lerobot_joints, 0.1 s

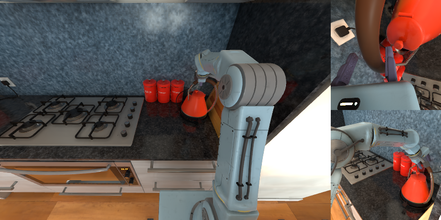R joints -1 22 -1 82 -30 55 -84, 667 -38 1159, 49 -20 -85, -84 17 -52, 59. Torso joints 490. Camera 25 185 1487, 76 0 -65, 0 -100 0
{"j1.pos": -1.0, "j2.pos": 22.2, "j3.pos": -1.3, "j4.pos": 81.6, "j5.pos": -30.1, "j6.pos": 55.3, "j7.pos": -83.8, "grip.pos": 82, "t1.pos": 490.2}

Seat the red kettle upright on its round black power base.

{"j1.pos": -1.4, "j2.pos": 21.3, "j3.pos": -1.4, "j4.pos": 82.5, "j5.pos": -30.4, "j6.pos": 55.6, "j7.pos": -83.7, "grip.pos": 100, "t1.pos": 490.2}
